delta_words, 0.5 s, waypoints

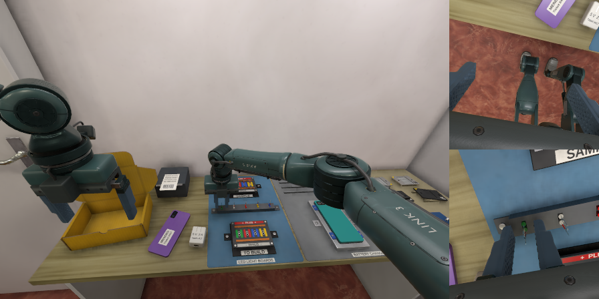R -11 496 436, 0 100 1, 100 0 6, 24. L -240 277 220, 0 100 0, 100 0 6, 110. Base. Camera 535, 0 52 85, 100 0 0

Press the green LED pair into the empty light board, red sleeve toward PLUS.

R up 1 tipright 1 close 24 B500500500
